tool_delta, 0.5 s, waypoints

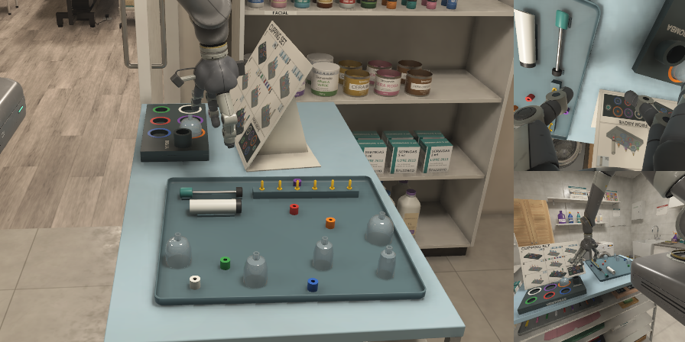R -63 576 1315, 10 99 4, -33 -1 94, 86, tips 0 -56 176, 30 125 157, 0 53 178, -30 123 159. Base. Camera 703, 1 46 89, 100 -3 0

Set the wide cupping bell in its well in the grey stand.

R420329513504490519501t500500500i500500500m500500500r500502498 B500500500
